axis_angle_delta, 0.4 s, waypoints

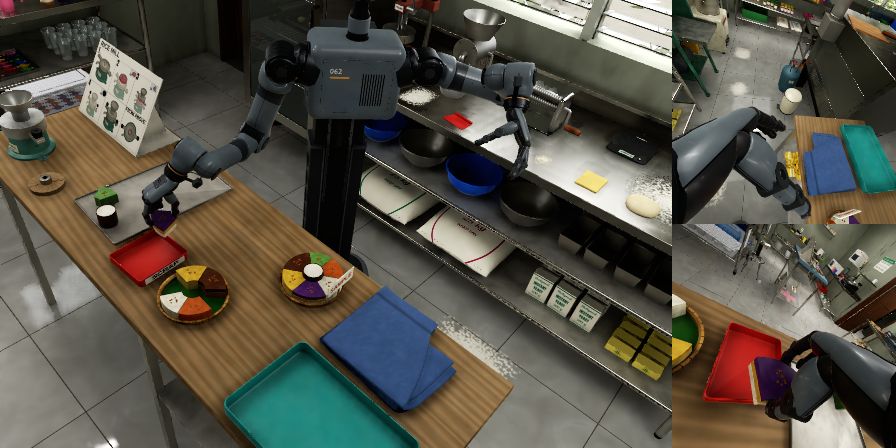R 366 -581 114, 0 0 -100, 33 -94 0, 34, tips 17 11 124, 26 79 125, 6 45 63, -14 43 56. L 513 305 431, 32 -70 -64, -61 -67 42, 96, tips 17 13 122, 29 -106 124, 6 -107 125, -18 -107 121. Base. Camera 1587 -309 1188, -73 15 -67, 12 99 9

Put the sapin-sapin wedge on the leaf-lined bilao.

right position: 7.3 0.8 -0.4; rotation: -0.03 -0.01 -1.00 17.4; gripper: 1.9; thumb: 0.1 1.5 -0.2; index: -0.1 -1.5 -0.2; middle: 0.0 0.0 0.1; ring: 0.0 0.0 0.1
left position: 0.0 0.1 0.0; rotation: -0.76 0.30 -0.57 0.1
base: 0.0 0.0 0.0
